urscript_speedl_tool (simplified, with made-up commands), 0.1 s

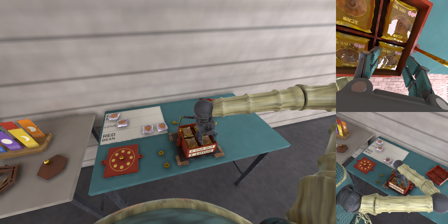R 218 584 445, 27 96 7, 94 -28 21, 66. Base. Head -10 41. Camera 695, 0 66 75, 100 0 0

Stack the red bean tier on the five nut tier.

speedl(in_tool([0.001, 0.023, -0.064, 0.00, 0.00, 0.00]), a=5)
rq_move(106)
set_base([0.000, 0.000, 0.00])
set_head([0.00, 0.00])
